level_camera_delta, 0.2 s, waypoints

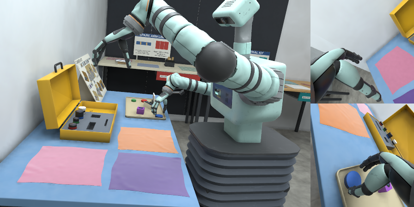R 72 451 1405, 1 100 0, -78 0 -63, 52, tips 12 6 105, 18 71 106, 3 72 106. L -118 117 793, 0 100 0, 99 0 17, 81, tips 13 10 103, 18 -89 104, 3 -90 105. Base. Camera 488, 3 28 96, 99 -11 0

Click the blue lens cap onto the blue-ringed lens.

R499510500500501500501t500500500i500500500m500500500 L500500499500500500500 B501501500
